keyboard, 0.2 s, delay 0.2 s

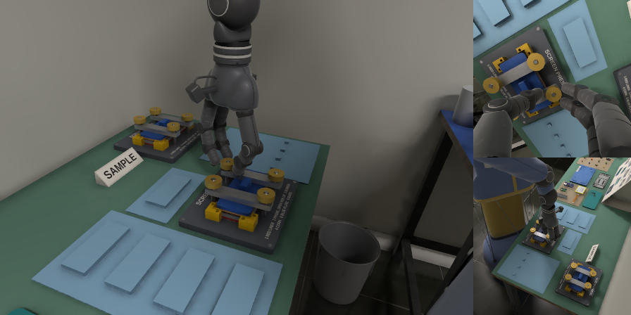R -2 287 496, 1 100 -1, -62 1 78, 31, tips 0 -28 177, 15 26 178, -15 26 178. Camera 1157, 2 50 87, 100 -4 0

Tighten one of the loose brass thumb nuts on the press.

> x7 thumb 0 6 0 index 0 -4 1 middle 0 -5 0
